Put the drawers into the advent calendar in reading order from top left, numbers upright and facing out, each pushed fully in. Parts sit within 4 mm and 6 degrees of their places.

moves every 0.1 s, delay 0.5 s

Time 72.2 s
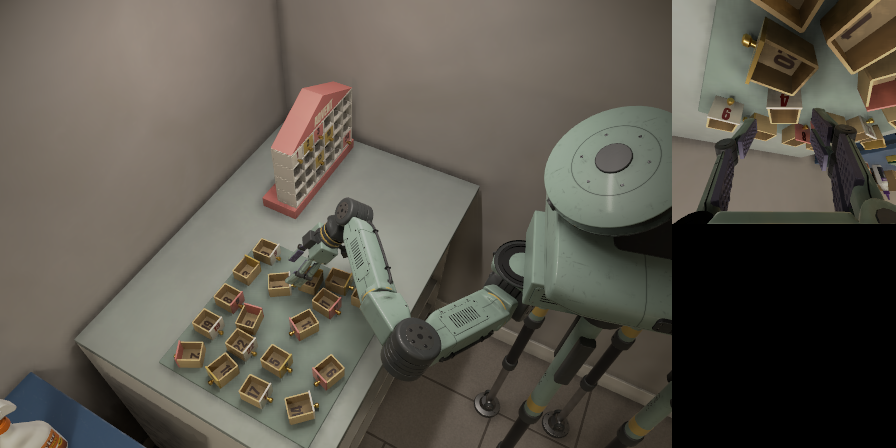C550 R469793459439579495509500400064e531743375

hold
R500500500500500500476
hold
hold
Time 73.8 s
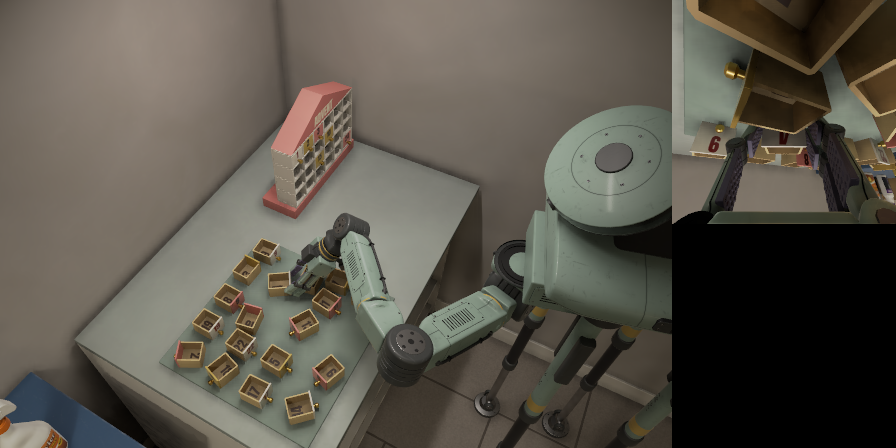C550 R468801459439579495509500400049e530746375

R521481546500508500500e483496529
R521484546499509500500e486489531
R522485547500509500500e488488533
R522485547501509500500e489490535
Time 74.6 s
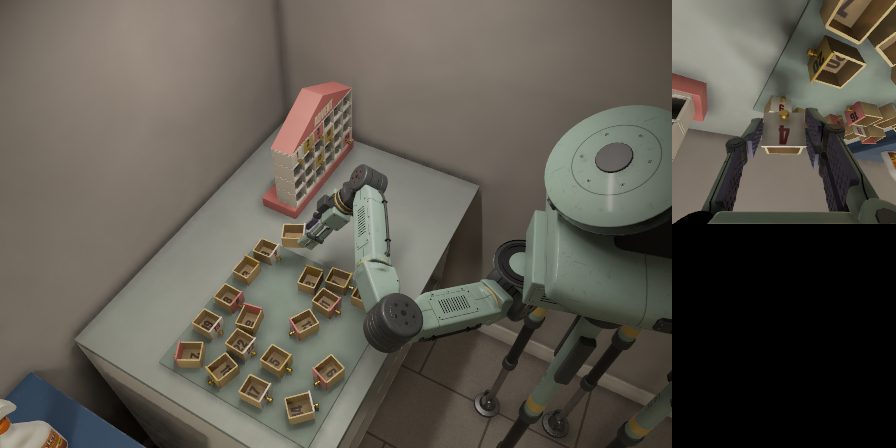C550 R480777485439579504492499400049e523737393

R522484546500509501500e497490538
R522484547501509500500e499491539
R522484548501509500500e501491540
R522485546501509500500e503491539
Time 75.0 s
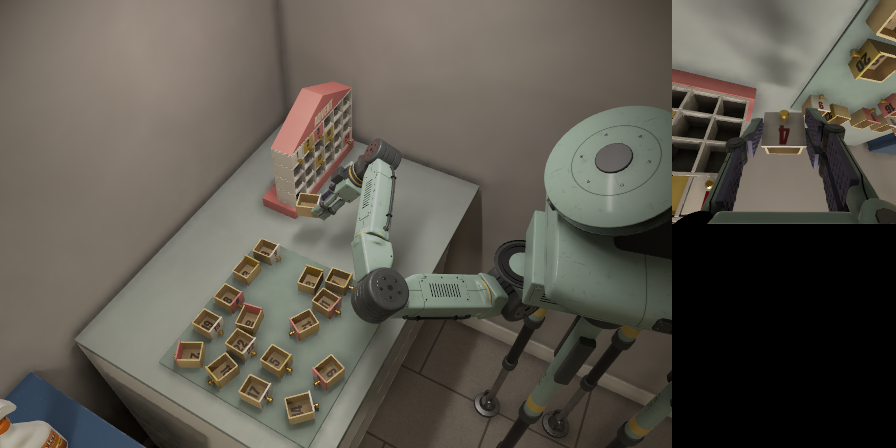C550 R489771502440579512481500402049e519737404

R523484546501509501500e501500542
R521485546500508501500e500509545
R518486548500508500500e504505545
R514487546500507500500e509498539
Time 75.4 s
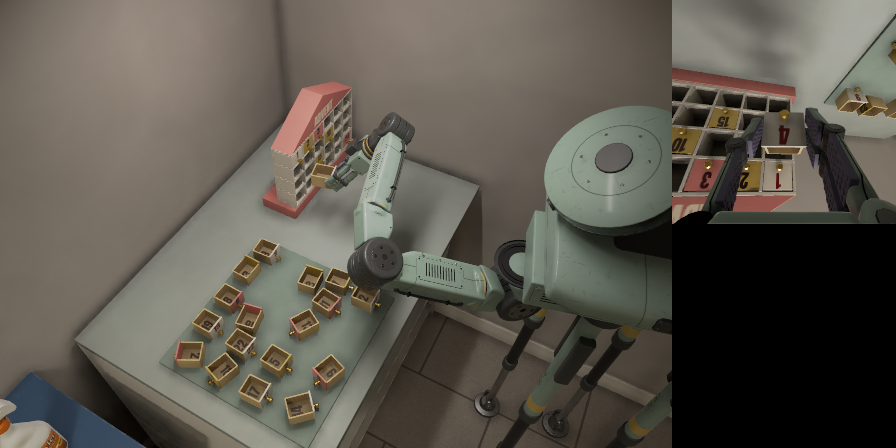C550 R500764525442579520467500405049e517733426

R505490539501505501500e509497531
R496495530501503501500e507500522
R493498517501502500500
hold
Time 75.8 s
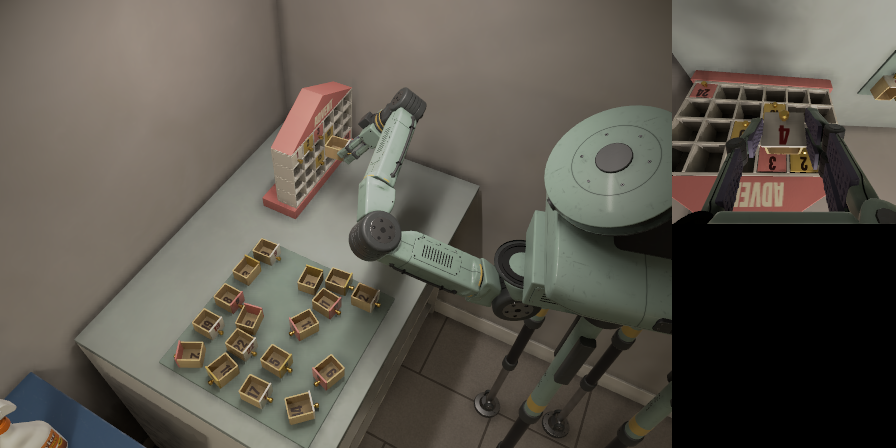C550 R508758542445579526457499410049e518733440

hold
R500500499
R499500501
R494500503
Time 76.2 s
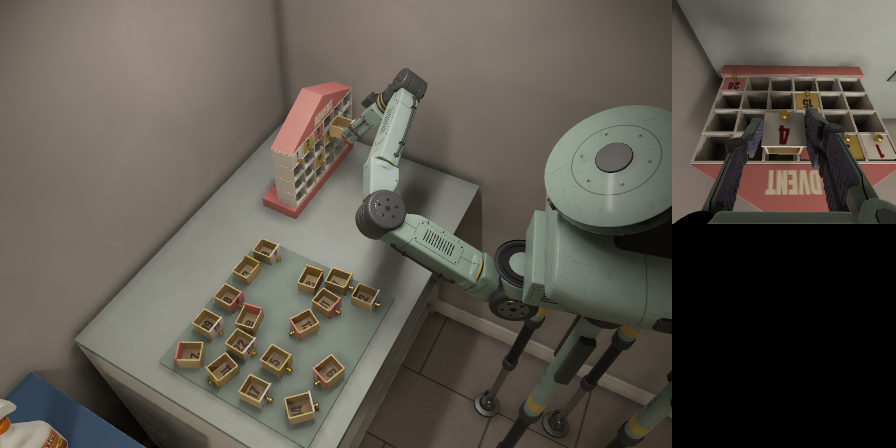C550 R509755558447579529451500413049e522733456

R488500506
R483501509
R482501510
R482501510
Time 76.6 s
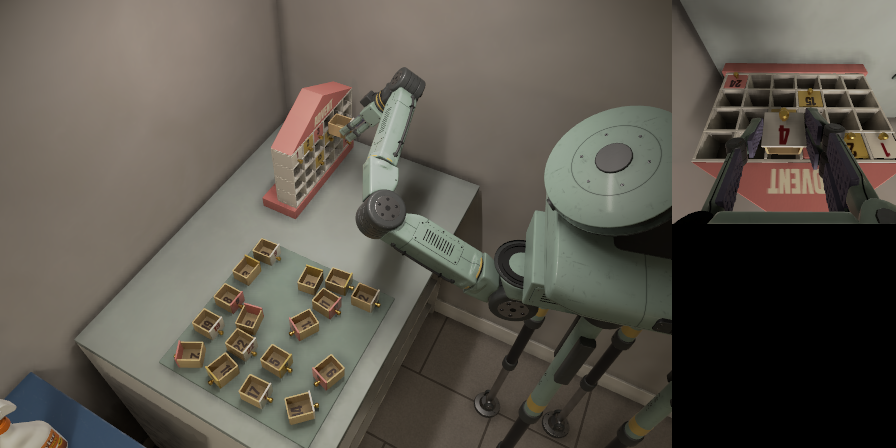C550 R509755558447579530451500413049e522733456

R483501509
R489501506e502499504
R496500502
hold
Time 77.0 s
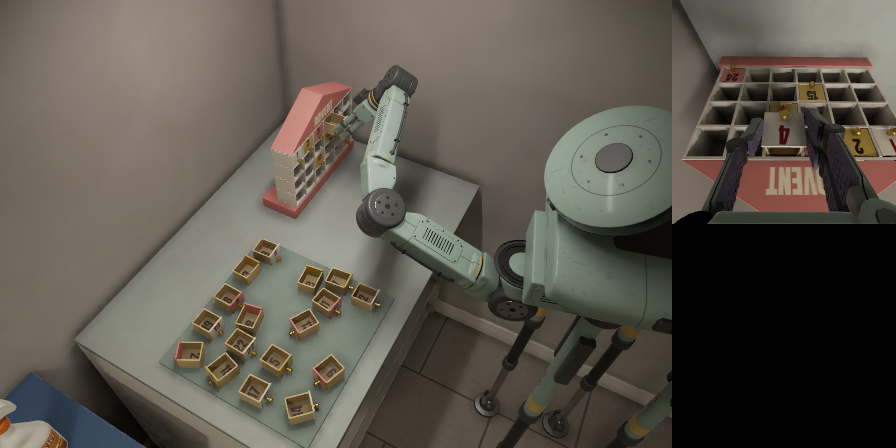C550 R503755561447579530451500413049e522734457

hold
R500500500500500500510
R500500500500500500509
hold
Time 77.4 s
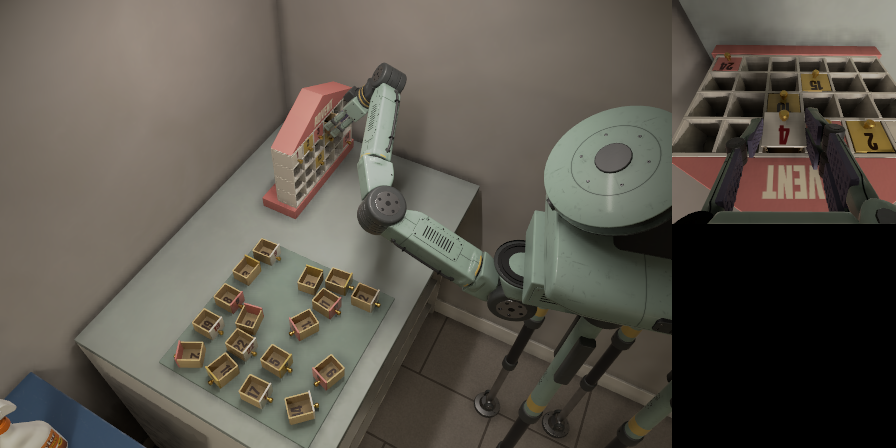C550 R498756564447579530451500413049e523735460

hold
R502500499
R513500493
R523500489
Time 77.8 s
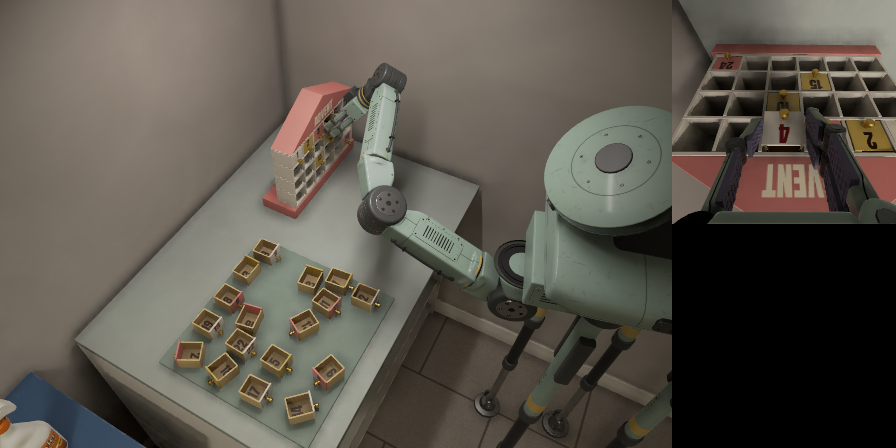C550 R498755564446579530451500413053e523735460

R522499498
R512499510
R497500516
R485500514e505500512
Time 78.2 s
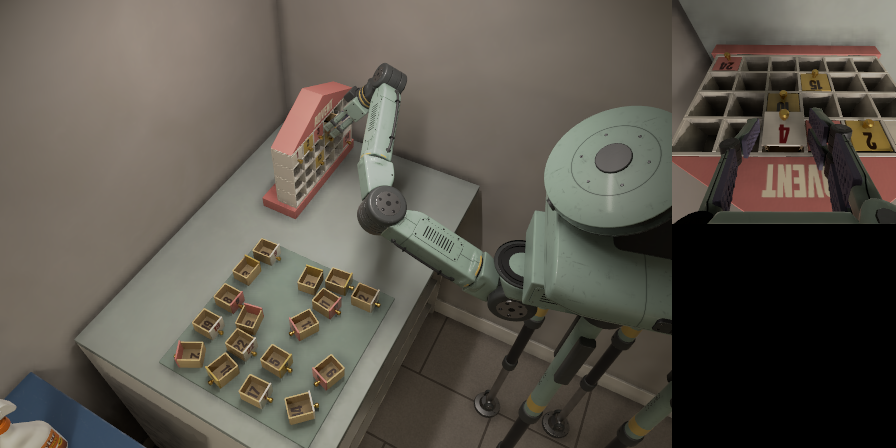C550 R500755563447579530451500413058e522734459

R481501510e503500508
R485500508
R491500505
hold
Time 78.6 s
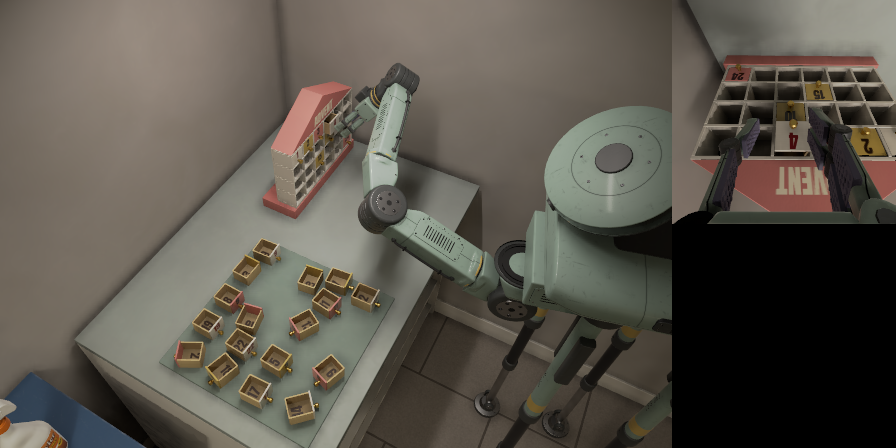C550 R505755565447579530451500413058e524734462

hold
hold
R510501491500500500506
R520502481
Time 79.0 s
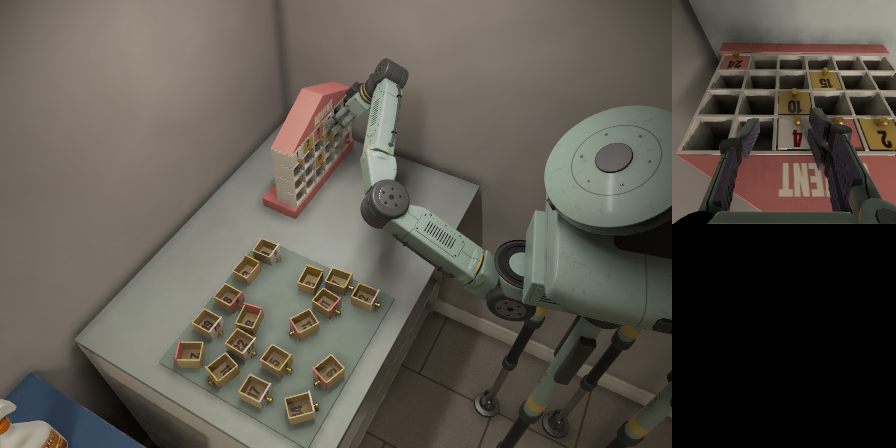C550 R499755569447579530451500413058e525734465

R520504466e488498467
R511507453e485499455
R499510446e484504448
R492511445e485508445
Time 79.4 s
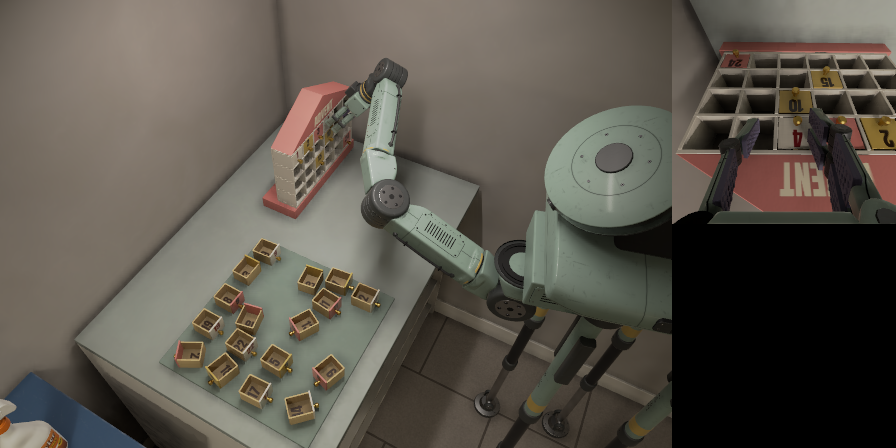C550 R500755567447579530451500413059e524734464

R488512444e488511444
R488511446499501499500e492512445
R488512445e495514444
R487511444e499515444
